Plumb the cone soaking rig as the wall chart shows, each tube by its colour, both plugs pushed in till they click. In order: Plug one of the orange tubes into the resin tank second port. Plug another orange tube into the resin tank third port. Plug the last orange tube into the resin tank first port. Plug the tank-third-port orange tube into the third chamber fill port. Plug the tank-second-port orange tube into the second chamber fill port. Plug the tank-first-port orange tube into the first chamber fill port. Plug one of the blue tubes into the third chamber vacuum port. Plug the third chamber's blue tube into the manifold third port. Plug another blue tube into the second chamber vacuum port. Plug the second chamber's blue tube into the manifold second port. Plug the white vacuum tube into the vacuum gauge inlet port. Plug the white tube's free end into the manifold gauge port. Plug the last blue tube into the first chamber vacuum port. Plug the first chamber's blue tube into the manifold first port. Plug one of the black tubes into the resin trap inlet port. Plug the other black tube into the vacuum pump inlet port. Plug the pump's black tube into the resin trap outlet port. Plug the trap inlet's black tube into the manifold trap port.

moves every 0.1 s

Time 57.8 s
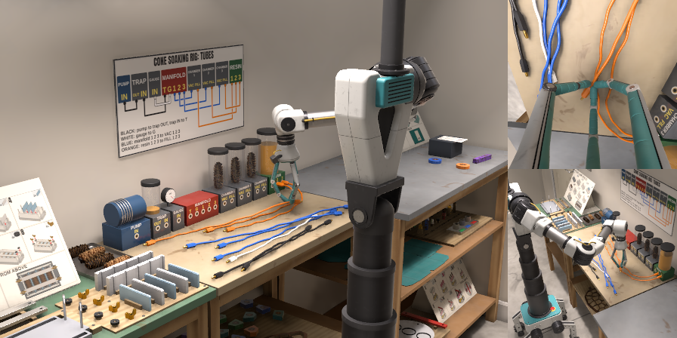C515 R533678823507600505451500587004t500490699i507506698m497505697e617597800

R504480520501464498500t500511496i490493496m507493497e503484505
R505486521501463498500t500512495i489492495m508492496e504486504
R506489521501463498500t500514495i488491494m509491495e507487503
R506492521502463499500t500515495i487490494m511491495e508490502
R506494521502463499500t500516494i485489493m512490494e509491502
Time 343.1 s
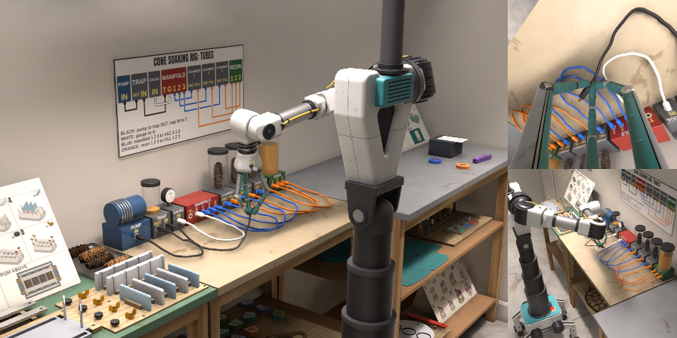C515 R498672772503599515402500521000t500488698i502502699m496502696e577584799

R471501499502464500500i464478477
R473502499502464500500
R473501499501464501500
R474502499501464501500
R473502500501464501500
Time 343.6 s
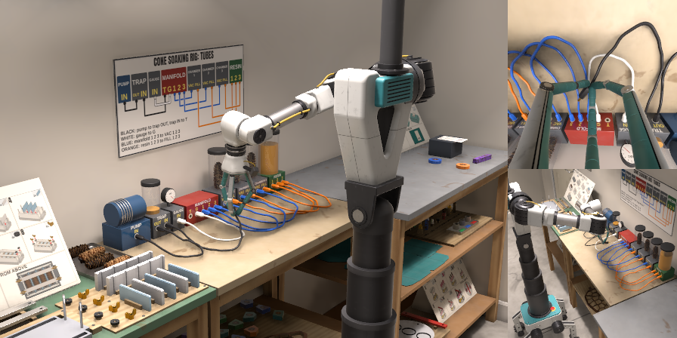C515 R485673772494599516405500468000t500488698i502502699m496502696e571581798

R471503501502464501500e488494496
R467507505502464501500e486494495
R463510509501466501500
R464515515501475501500
R468516517501485501500
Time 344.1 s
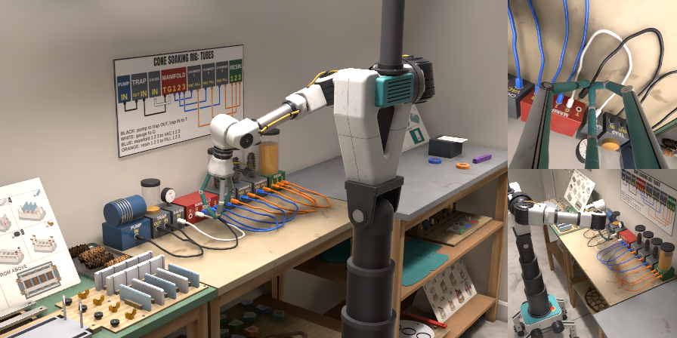C515 R470677775486598513433500426000t500488698i501502699m496502696e564580795

R476514515
R484510511
R491505506
R496502503500500501500
hold
